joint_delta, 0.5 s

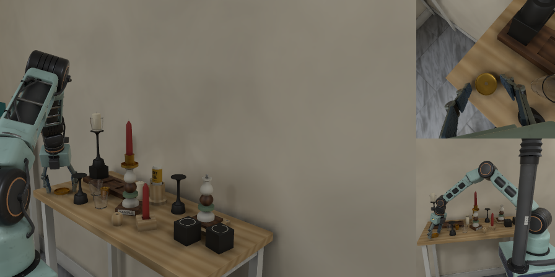R joints -41 48 22 84 -32 31 22, 419 557 25, 22 30 -93, 82 -57 1, 80. Torso joints 245. Base. Camera -158 -708 517, 73 65 -22, 67 -74 3

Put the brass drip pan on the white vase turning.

R499501500499500499500460 B500500500
